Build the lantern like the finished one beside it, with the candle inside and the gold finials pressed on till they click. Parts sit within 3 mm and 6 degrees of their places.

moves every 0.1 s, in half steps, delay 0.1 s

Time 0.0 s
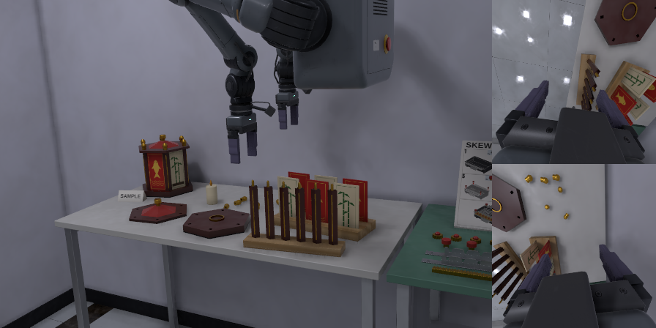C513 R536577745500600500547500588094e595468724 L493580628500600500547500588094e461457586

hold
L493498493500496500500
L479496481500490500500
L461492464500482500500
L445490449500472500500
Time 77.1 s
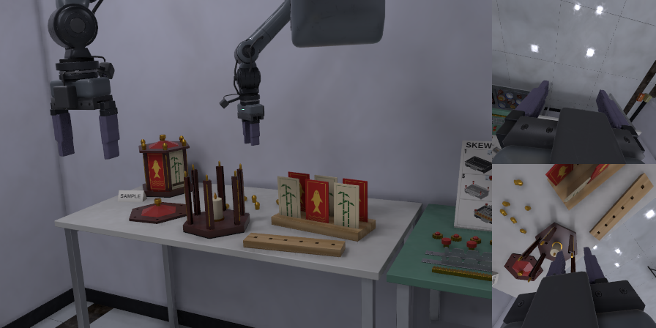C513 R501579678500600500542500409038e554457687 L421541478500600500413500549094e459443426

B514509477
B506504491
hold
hold
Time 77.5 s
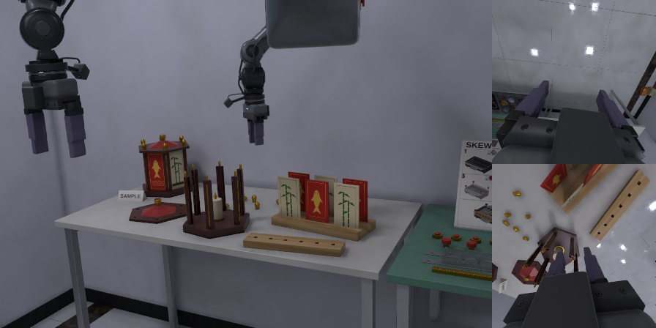C513 R503579678500600500537500407038e556457685 L411541483500600500416500554094e450443428

hold
hold
hold
R504500503500504500500
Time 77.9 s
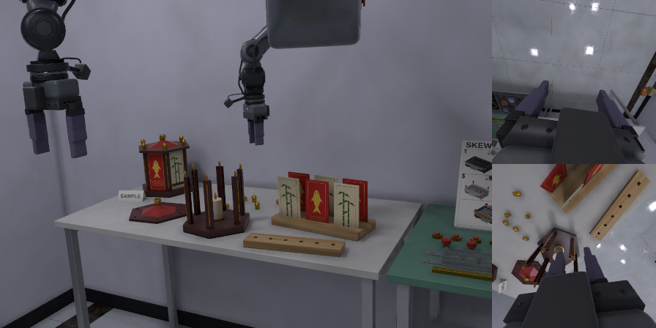C513 R503579678500600500537500407038e556457685 L412541483500600500416500554094e451443427

R513500506500516500500
R526500512500530498500
R538500516502544498500e519482495
R550500520502556500500e527476492
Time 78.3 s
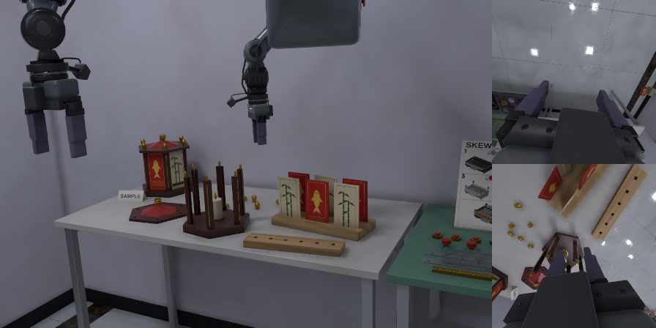C513 R509579681501600500516500401038e558453684 L412541483500600500416500554094e451443427

R558500521500564500500e524470491
R565498522500566500500e530468488
R564498518502566500500e532472487
R559500511500562500500e528478488
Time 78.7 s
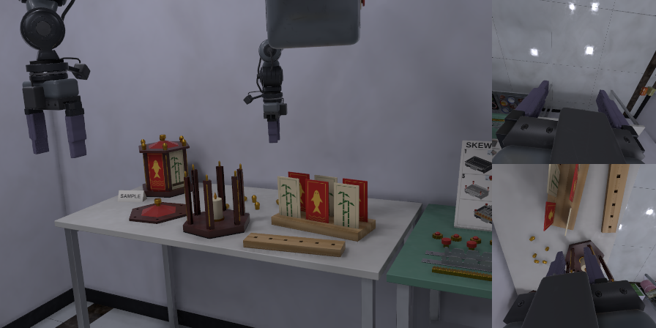C513 R522578685501600501466501406038e564447682 L412541483500600500416500554094e450443427

R547500507500552502500e524484489
R534500505500536502500e522488491
R520500501500518500500
R506500499500506500500
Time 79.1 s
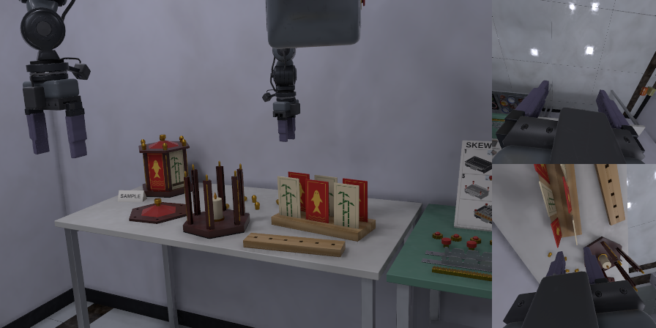C513 R530578686500600500441500420038e568444680 L412541483500600500416500554094e450443427

hold
hold
R500520500500500500488
R500542500
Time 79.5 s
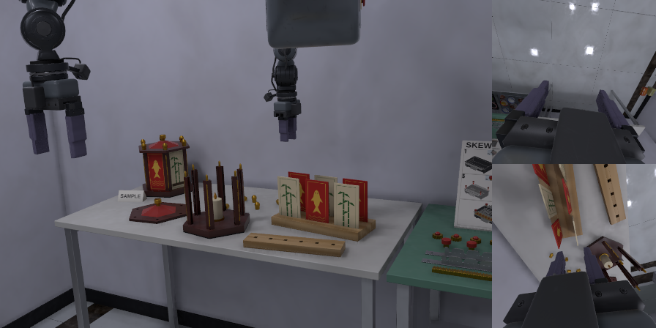C513 R530580686500600500440500420038e568445680 L412541483500600500416500554094e450443427

R498568500
R500586502
R500588500
R500580500
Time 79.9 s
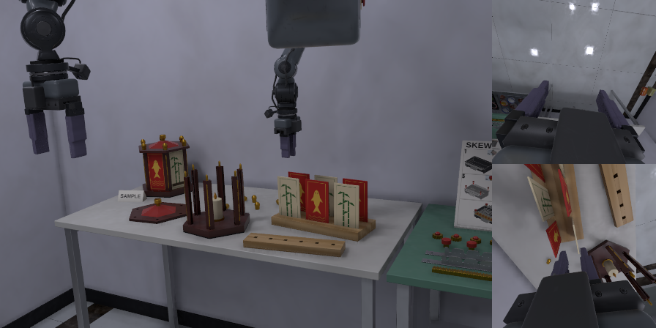C513 R530598686500600500440500420026e561459684 L412541483500600500416500554094e450443427

R500560500
R502536500
R502514502
R500504500
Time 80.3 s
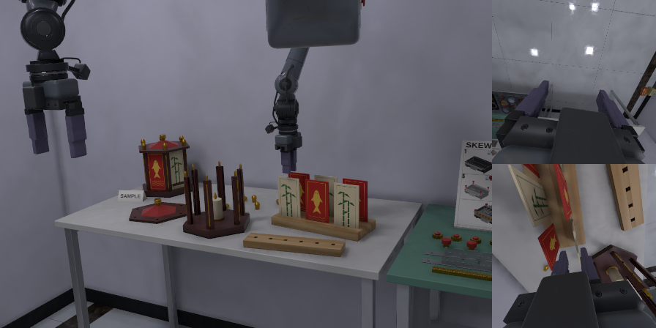C513 R530607686500600500440500420026e558466684 L412541483500600500416500554094e450443427

hold
hold
R500498500
hold
hold
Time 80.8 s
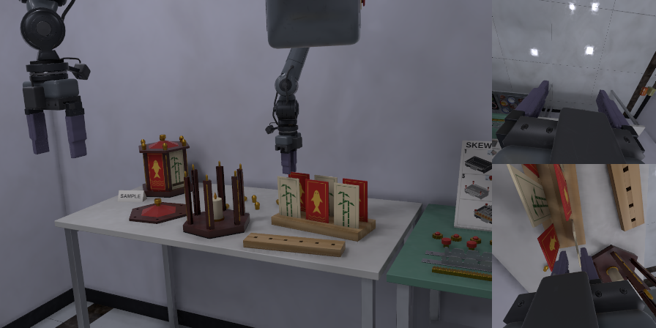C513 R530607686500600500440500420026e558466684 L412541483500600500416500554094e450443427

hold
R496522499500498498500
R494542497
R495544495
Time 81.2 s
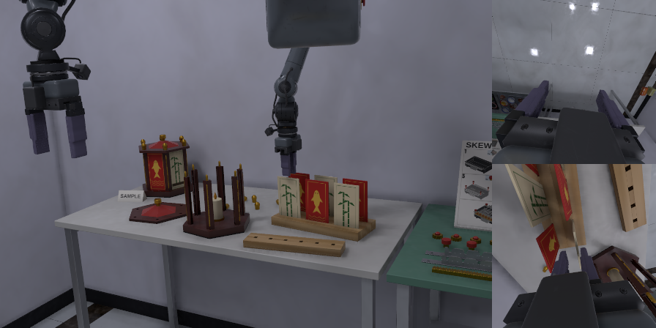C513 R529611686501600500441500419026e556471684 L412541483500600500416500554094e450443427

R500534500
R500518502
hold
hold
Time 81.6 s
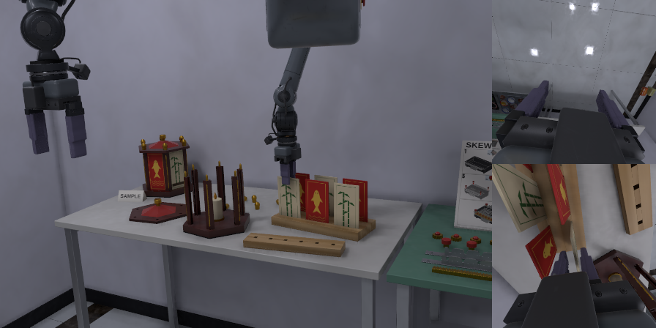C513 R529616686501600500441500420026e554475684 L412541483500600500416500554094e450443427

R500500500500500500493
R500500500
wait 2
R500500500500500500493
hold
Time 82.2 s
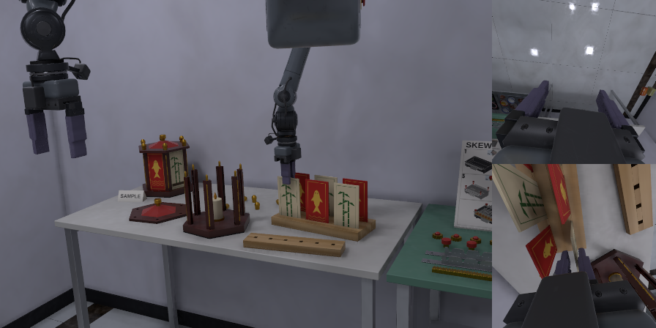C513 R529616686501600500441500420013e554475684 L412541483500600500416500554094e450443427

R500500500500502500496
hold
R500500500500500500497
hold
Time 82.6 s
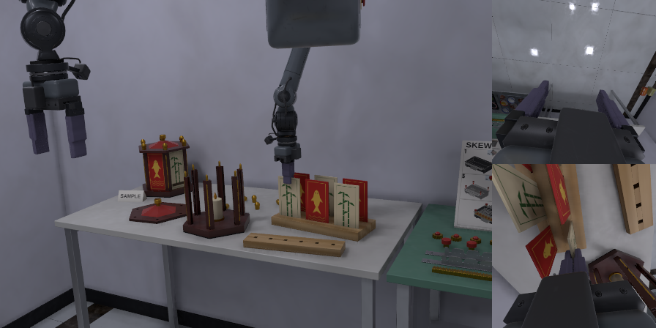C513 R529616686501600500440500420004e554475684 L412541483500600500416500554094e450443427

R500496500
R500482500
R500466500
R498454498500504500504
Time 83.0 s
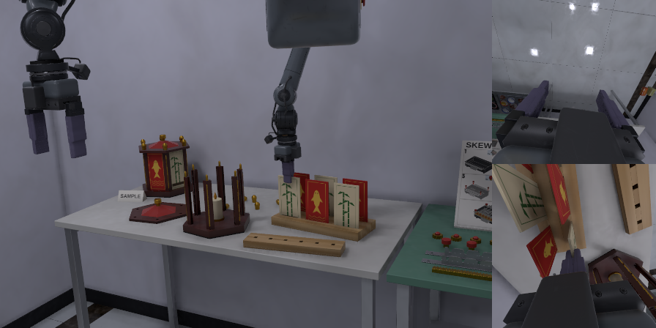C513 R529613686501600500440501420003e555471684 L412541482500600500416500554094e450443427

R493448493500510500500
R483442481498528500500
R470440469498548498500
R457436465498560498500
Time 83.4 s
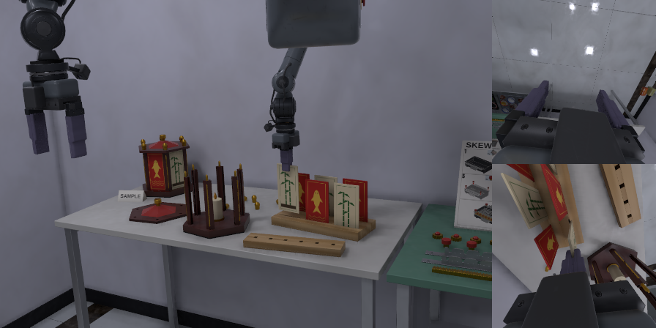C513 R527601683501600500428500431003e559462684 L412541483500600500416500554094e450443427

R447430466496568497500
R441426473496570497500
R437428476496570499500
R432432482496572499500
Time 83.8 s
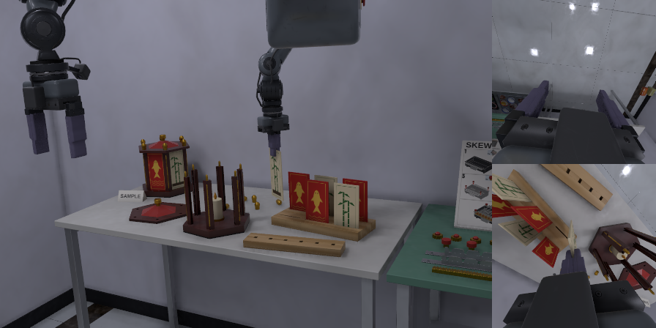C513 R515585676501600497403501475003e561457684 L412541483500600500416500554094e450443427

R431434488496572499500
R429436489496570499500
R428438493496572501500
R428444495496572501500
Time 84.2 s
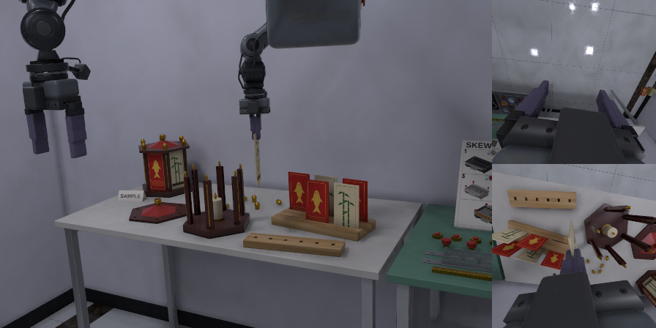C513 R499570673499600494404500529003e559458684 L412541483500600500416500554094e450443427

R430450497496570501500
R432460498498570502500
R435470500498570502500
R446484498497564504500
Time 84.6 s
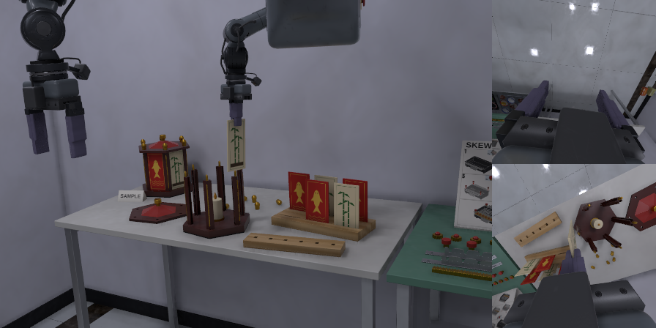C513 R484560672494600494434501575003e554462685 L412541483500600500416500554094e450443427

R458498498499552504500
R474510500500534502500
R488514498500518500500
R496510499
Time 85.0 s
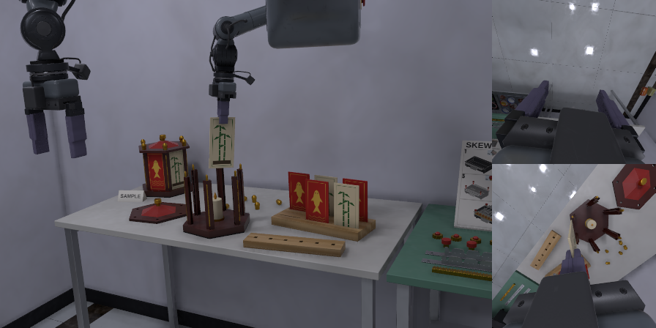C513 R476560672490599496462500593003e550466685 L412541483500600500416500554094e450443427

R500504500
hold
hold
hold
hold
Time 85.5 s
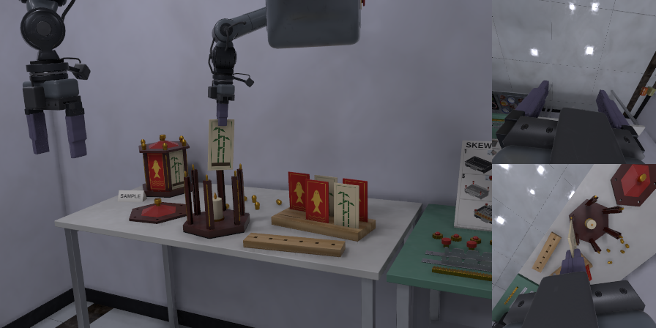C513 R475561672490599496464500593003e550466685 L412541483500600500416500554094e450443427

hold
R500506500500502502500
R502514500
R502524500
R500528500
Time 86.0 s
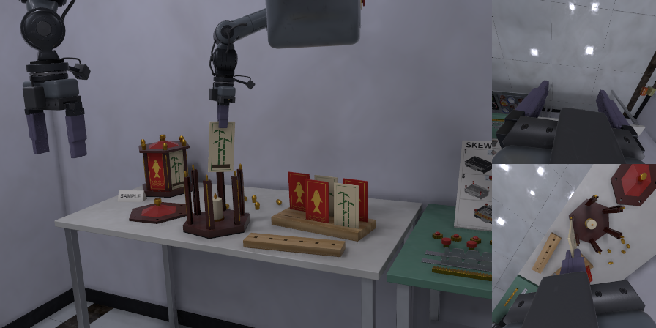C513 R476564672490599496464500593003e550467685 L412541483500600500416500554094e450443427

R500526500
R500518500
R502510502
hold
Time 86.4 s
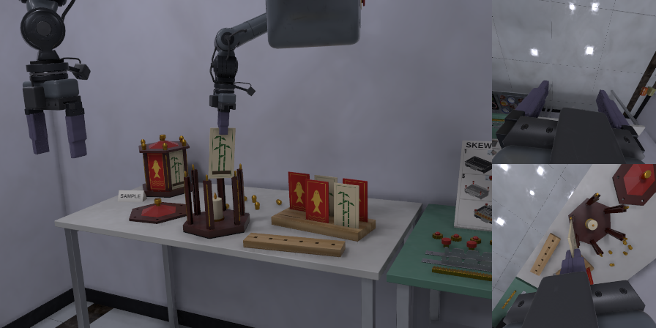C513 R476568672489599496464500593003e549468685 L412541483500600500416500554094e450443427

R496504497501502494500
R489508494504500488500
R483512493506500487500e454528499
R484514496506500489500
